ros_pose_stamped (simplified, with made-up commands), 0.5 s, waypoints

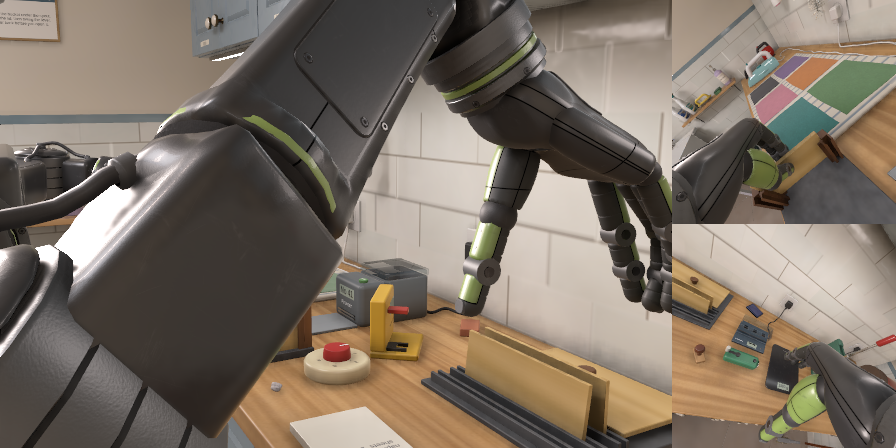R 395 -424 293, -1 0 -100, 97 -26 -1, 96, tips 15 -12 123, 21 106 124, 4 106 125, -13 107 122, -28 104 102. L 447 489 103, 9 10 -99, -19 -98 -12, 0, tips 15 -39 124, 20 -54 126, 4 -53 125, -13 -50 121, -27 -49 109. Base. Camera 91 -719 406, 44 88 -17, 89 -45 -1
right_pose: {position: {x: 0.3947, y: -0.4243, z: 0.2926}, orientation: {x: -0.792, y: -0.610, z: 0.003, w: 0.002}}
right_gripper: {position: 0.0960}
right_thumb: {thumb_x: 0.0149, thumb_y: -0.0120, thumb_z: 0.1231}
right_index: {index_x: 0.0211, index_y: 0.1056, index_z: 0.1242}
right_middle: {middle_x: 0.0039, middle_y: 0.1063, middle_z: 0.1253}
right_ring: {ring_x: -0.0125, ring_y: 0.1067, ring_z: 0.1216}
right_little: {little_x: -0.0282, little_y: 0.1044, little_z: 0.1022}
left_pose: {position: {x: 0.4466, y: 0.4890, z: 0.1026}, orientation: {x: -0.993, y: 0.096, z: -0.039, w: 0.054}}
left_gripper: {position: 0.0000}
left_thumb: {thumb_x: 0.0148, thumb_y: -0.0388, thumb_z: 0.1239}
left_index: {index_x: 0.0202, index_y: -0.0544, index_z: 0.1258}
left_middle: {middle_x: 0.0042, middle_y: -0.0529, middle_z: 0.1254}
left_ring: {ring_x: -0.0132, ring_y: -0.0496, ring_z: 0.1211}
left_little: {little_x: -0.0272, little_y: -0.0494, little_z: 0.1088}
base: {forward: 0.0000, left: 0.0000, turn_left: 0.000}

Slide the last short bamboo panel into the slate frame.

right_pose: {position: {x: 0.3944, y: -0.4245, z: 0.2927}, orientation: {x: -0.789, y: -0.614, z: 0.002, w: 0.002}}
left_pose: {position: {x: 0.4468, y: 0.4890, z: 0.0896}, orientation: {x: -0.994, y: 0.094, z: -0.044, w: 0.048}}
left_thumb: {thumb_x: 0.0096, thumb_y: -0.0691, thumb_z: 0.1088}
left_index: {index_x: 0.0194, index_y: -0.0325, index_z: 0.1150}
left_middle: {middle_x: 0.0044, middle_y: -0.0489, middle_z: 0.1237}
left_ring: {ring_x: -0.0117, ring_y: -0.0435, ring_z: 0.1178}
left_little: {little_x: -0.0271, little_y: -0.0492, little_z: 0.1087}
base: {forward: 0.0000, left: -0.0002, turn_left: 0.000}
